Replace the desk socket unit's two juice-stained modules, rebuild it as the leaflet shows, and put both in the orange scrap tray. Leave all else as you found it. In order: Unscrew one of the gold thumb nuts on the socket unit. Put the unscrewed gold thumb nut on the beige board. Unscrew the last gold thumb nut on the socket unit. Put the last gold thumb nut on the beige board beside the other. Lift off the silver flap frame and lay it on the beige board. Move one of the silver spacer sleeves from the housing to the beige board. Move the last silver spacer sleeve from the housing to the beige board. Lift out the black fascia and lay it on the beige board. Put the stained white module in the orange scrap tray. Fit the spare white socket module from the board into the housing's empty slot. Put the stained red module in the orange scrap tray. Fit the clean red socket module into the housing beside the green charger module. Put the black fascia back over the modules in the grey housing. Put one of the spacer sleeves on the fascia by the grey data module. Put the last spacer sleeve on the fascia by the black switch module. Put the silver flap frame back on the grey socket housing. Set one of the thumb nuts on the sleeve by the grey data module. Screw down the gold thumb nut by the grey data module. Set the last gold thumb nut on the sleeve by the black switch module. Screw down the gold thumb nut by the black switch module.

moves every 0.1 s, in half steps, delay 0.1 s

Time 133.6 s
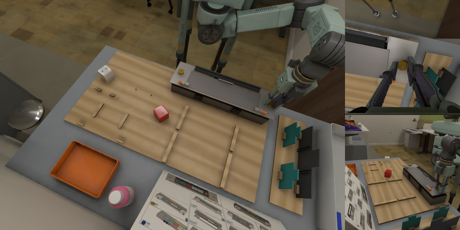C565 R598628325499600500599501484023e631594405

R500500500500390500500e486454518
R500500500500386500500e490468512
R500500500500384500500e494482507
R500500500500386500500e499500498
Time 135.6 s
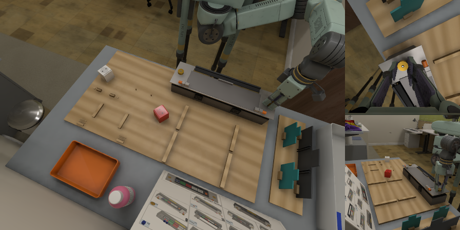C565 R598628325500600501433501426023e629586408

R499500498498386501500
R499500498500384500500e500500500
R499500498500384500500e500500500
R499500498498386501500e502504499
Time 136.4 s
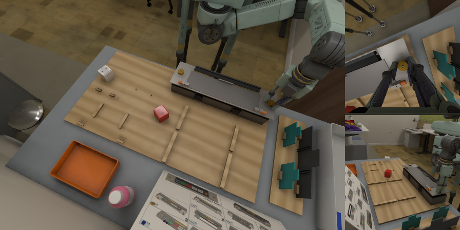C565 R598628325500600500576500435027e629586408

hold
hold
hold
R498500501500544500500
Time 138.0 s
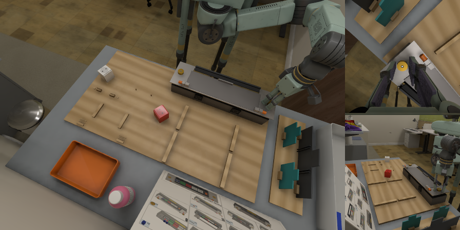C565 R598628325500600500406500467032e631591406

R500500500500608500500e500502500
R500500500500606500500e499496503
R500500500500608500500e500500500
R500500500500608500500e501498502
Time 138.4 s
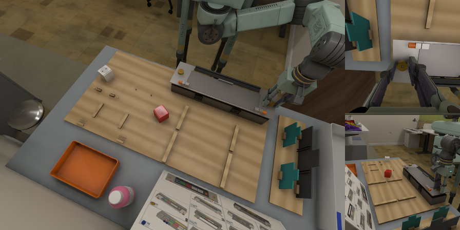C565 R598628325500600500410500543032e631591406

R500500500500606500500e500500500
R500500500500606500500e499498503
R500500500500610500500e501502502
R500500500500608500500e501500502
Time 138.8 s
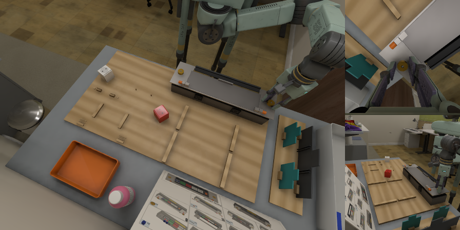C565 R598628325500600500466500594031e631591406

R500500500500608500500e502504499
R500500500500608500500e500500500
R499500498500608500500e500500500
R500500500500608500500e503510497
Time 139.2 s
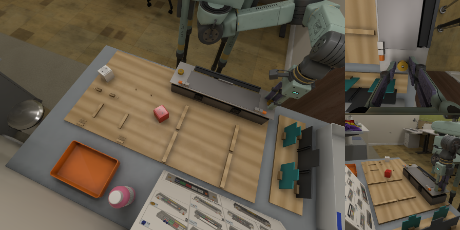C565 R598628325500600500542500591032e631591406

R500500500500608500500e502504499
R500500500500606500500e500500500
R500500500500606500500e499496503
R500500500500608500500
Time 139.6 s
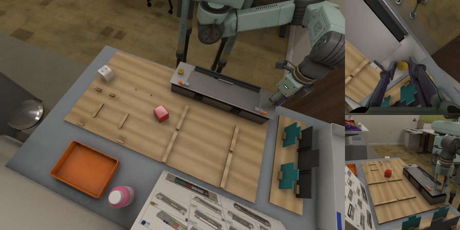C565 R598628325500600500594500535032e631592406

R500500500500600500500e507524489
R500500500500564500500
R500500500
hold
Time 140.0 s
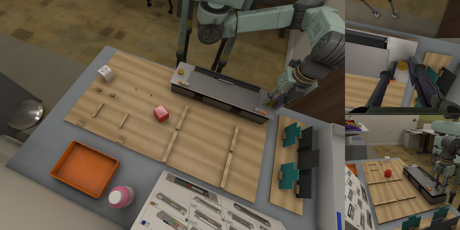C565 R598628325499600500597501478032e632595404

R500500500500500500489
hold
R500500500
hold
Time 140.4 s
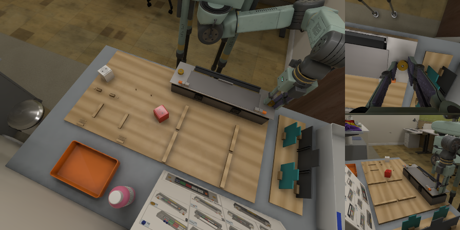C565 R598628325499600500597501477024e632595404

R500500500500492500500
R500500500500454500500
R500500500500412500500
R500500500500390500500
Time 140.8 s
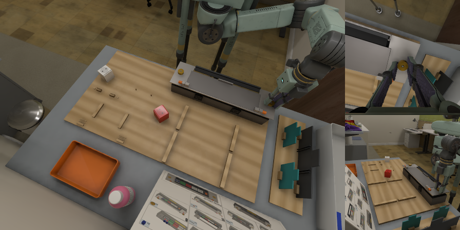C565 R598628325499600500600501499023e632594405

R500500500500384500500e484450519
R500500500500384500500e491472510
R500500500500386500500e496492501
R500500500500384500500e499502498
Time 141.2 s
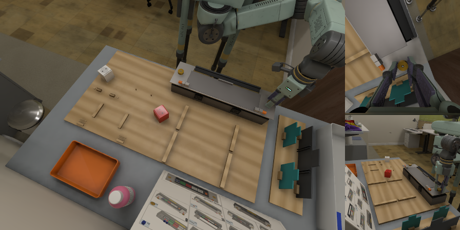C565 R598628325500600499569501573023e629587408

R500500500500384500500e498496501
R500500500500388500500e499498498
R500500500501384502500e501502497
R500500500501386502500e500500500
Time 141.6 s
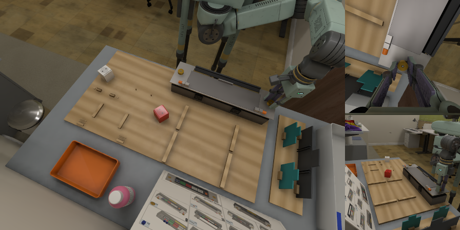C565 R598628325501600500492500600023e629586408

R498500501500384500500e501504497
R498500501500384500500e498496501
R498500501500384500500e500500500
R498500501500386500500e500500500
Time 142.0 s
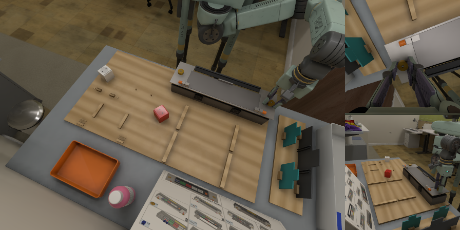C565 R598628325500600500420500560023e629586408

R498500501500386500500e503508497
R497500499500382500500e500500500
R497500499500386500500e499498498
R497500499498382501500e500500500
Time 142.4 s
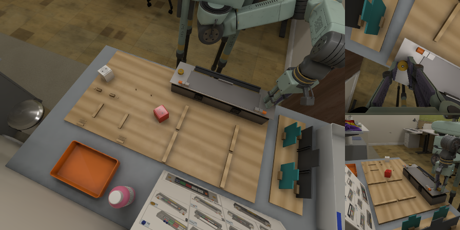C565 R598628325500600501402501483023e629586408

R499500498498384501500e500500500
R499500498500384500500e502506499
R499500498500386500500e498496501
R499500498500384500500e500500500
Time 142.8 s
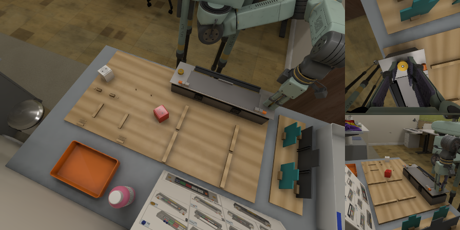C565 R598628325500600501447501415023e629586408

R499500498498384501500e501500502
R499500498498384501500e502504499
R499500498500384500500e499496503
R499500498500386500500e498494501
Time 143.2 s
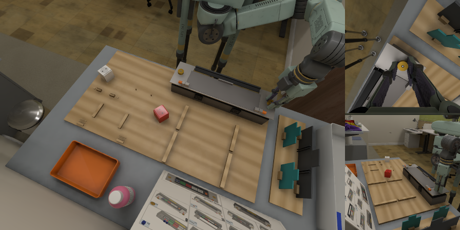C565 R598628325500600500528500404023e629586408

R499500498500394500508e498496501
R501500497500434500500e501504497
R501500497500474500500
R500500500
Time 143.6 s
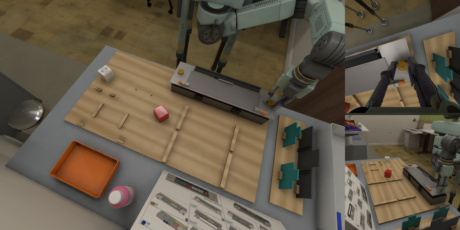C565 R598628325500600500578500437032e629586408

hold
hold
hold
R500500500500546500500
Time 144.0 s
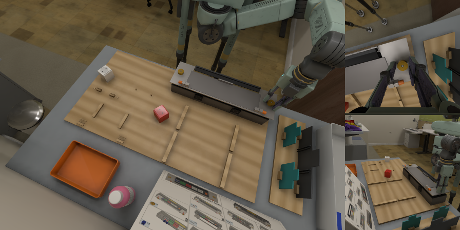C565 R598628325500600500578500438032e629586408

R500500500500592500500
R500500500500614500500e510530488
R500500500500616500500e505516492
R500500500500616500500e501504497
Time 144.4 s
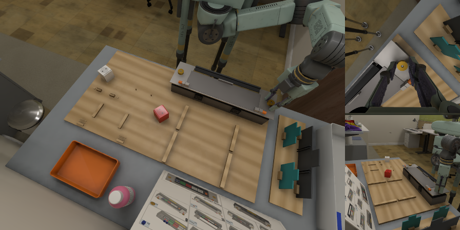C565 R598628325500600500526500404031e631591406

R500500500500614500500e500502500
R500500500500614500500e497492503
R500500500500616500500e502504499
R500500500499614498500e499494503
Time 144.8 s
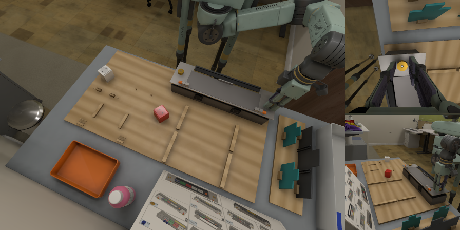C565 R598628325500600501446500416031e631591406

R500502500500614500500
R500500500500612500500e499496503
R500500500500614500500e499496503
R500498500500616500500e498492505
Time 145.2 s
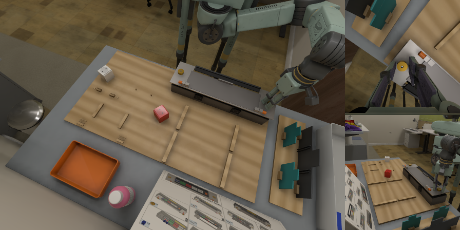C565 R598628325500600500402500482032e631592405

R500500500500616500500e502506499
R502500499500614500500e501502502
R500500500500616500500e502506499
R500500500500616500500e500500500
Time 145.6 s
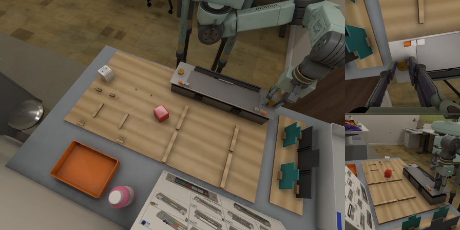C565 R598628325500600500428500569031e631592406

R500500500500614500500e499494503
R500500500500614500500e501498502
R500500500500614500500e500500500
R500500500500614500500e501504497
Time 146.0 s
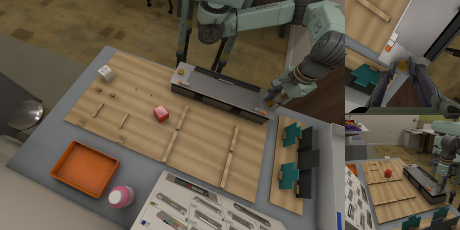C565 R598628325500600500502500600031e631591406

R500500500500616500500e500500500
R500500500500614500500e500502500
R500500500500614500500e497492503
R500500500500614500500e500504496
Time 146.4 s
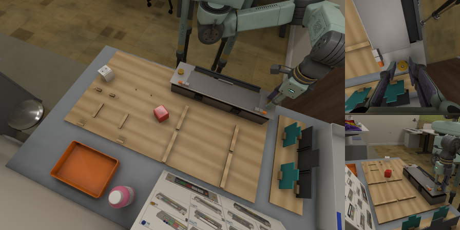C565 R598628325500600500569500572032e631592406

R500500500500614500500e500498500
R500502500500614500500e503510497
R500500500500606500500
R500500500500568500500
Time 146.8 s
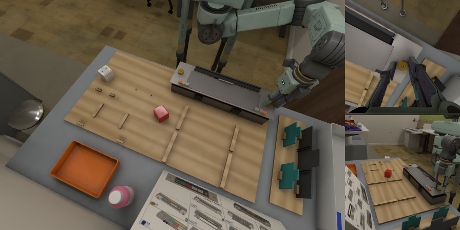C565 R598628325500600500600500498032e631592406

hold
hold
R498500501500500500489
hold
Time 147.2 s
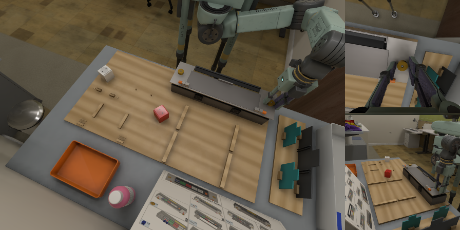C565 R598628325500600500597500478031e632595404

hold
hold
R500500500500492500500
R499500498500454500500e493474509
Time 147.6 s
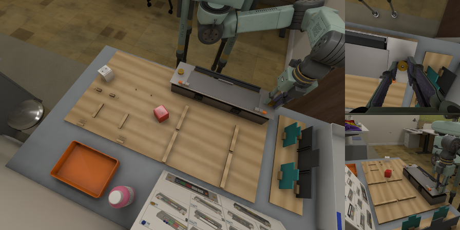C565 R598628325500600500598500478024e632595404

R499500498500412500500
R499500498500388500500
R500500500500384500500
R500500500500386500500e494482507
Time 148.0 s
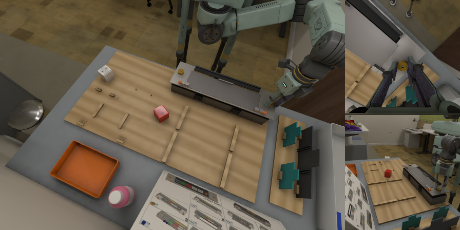C565 R598628325500600500592500539023e630589407

R500500500500384500500e497492503
R500500500500384500500e499498498
R500500500500384500500e501504497
R500500500500386500500e499500498
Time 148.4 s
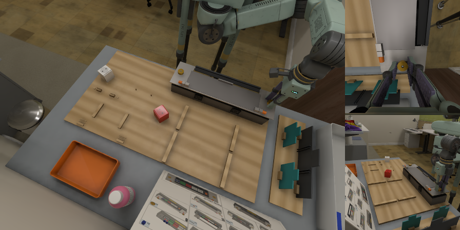C565 R598628325500600500532500595023e629586408

R500500500500384500500e501504497
R500500500500386500500e499500498
R500500500500386500500e500500500
R500500500500386500500e498496501
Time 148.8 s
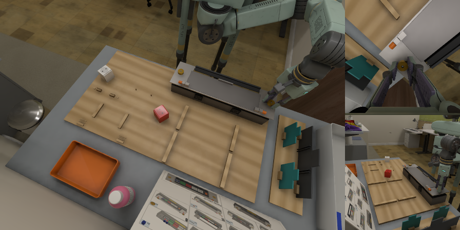C565 R598628325500600500452500588023e629586408

R500500500500382500500e500500500
R500500500500382500500e502504499
R500500500500386500500e502502499
R500500500500386500500e502502499
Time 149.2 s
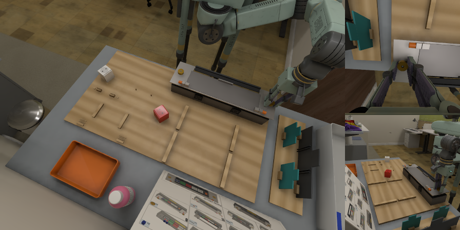C565 R598628325500600500403500523023e629586408

R500500500500384500500e499496503
R500500500500384500500e500502500
R500500500500386500500e500500500
R499500498500386500500e502504499
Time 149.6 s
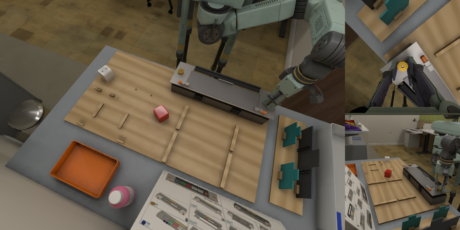C565 R598628325500600501418500443023e629586408

R499500498500384500500e499496503
R499500498500386500500e499498503
R499500498499384498500e501504497
R499500498499382498500e500500500
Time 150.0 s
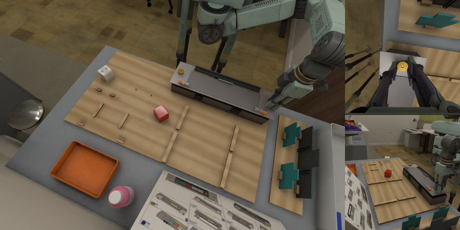C565 R598628325500600501486500401023e629586408

R499500498500382500500e499494503
R499500498498384501500e497492503
R499500498498394501508e499496503
R499500498500430500500
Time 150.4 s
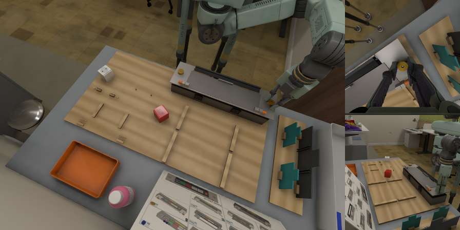C565 R598628325500600500564500423023e629585408

R499500498500474500500
hold
hold
hold
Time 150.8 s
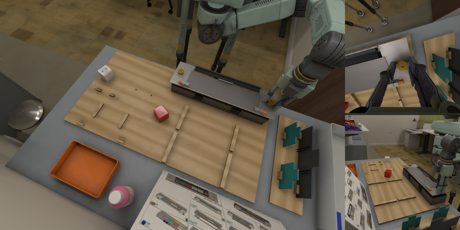C565 R598628325500600500579500438031e628584408

hold
R500500500500546500500e509526490
R500500500500590500500
R502500499500610500500
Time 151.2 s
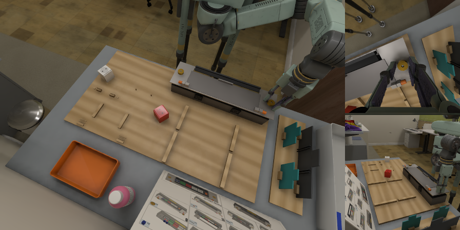C565 R598628325500600500564500423031e629586408

R500500500500614500500e504514494
R500500500500614500500e501504497
R500500500500612500500e498494501
R500500500500612500500e501504497
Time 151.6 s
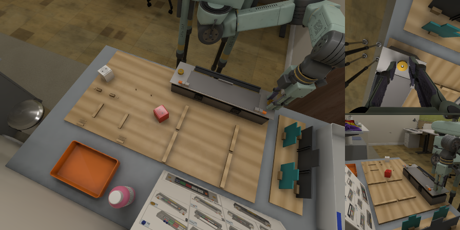C565 R598628325500600500487500401031e631591406

R500500500499612498500e500500500
R500500500500614500500e499494503
R500500500500612500500e498496501
R500500500500612500500e499498503
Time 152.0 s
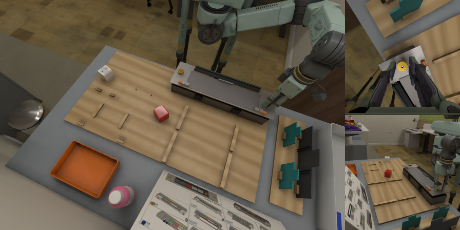C565 R598628325500600500418500442031e631591406

R500500500500612500500e502504499
R500500500500614500500e500498500
R500500500500614500500e502504499
R500500500500616500500e500500500
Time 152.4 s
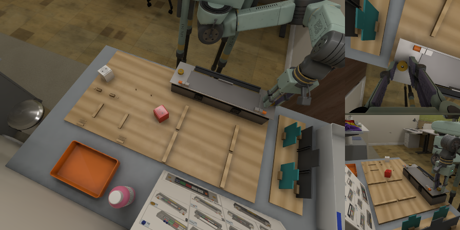C565 R598628325500600500402500520031e631591406

R500500500500612500500e502506499
R500500500500614500500e498492505
R500500500500612500500e500502500
R500500500500614500500e499496503
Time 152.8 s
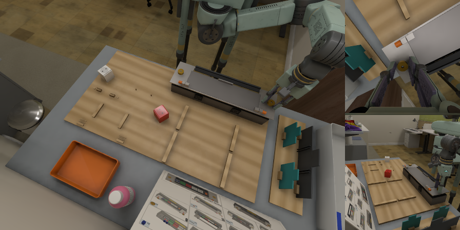C565 R598628325500600500447500585031e631591406

R500500500500614500500e504510499
R500500500500612500500e501498502
R500500500500614500500e500500500
R500500500500614500500e497492503
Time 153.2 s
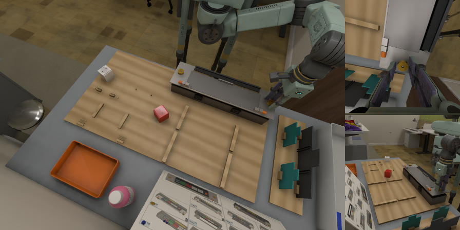C565 R598628325500600500527500596031e631592406

R500500500500612500500e500502500
R500500500500614500500e500498500
R500500500500612500500
R500500500500614500500e500500500
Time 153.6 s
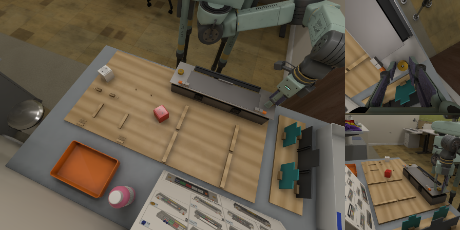C565 R598628325500600500588500547031e631591406

R500502500500608500500
R500500500499566498500e501506497
R500500500500526500500
hold
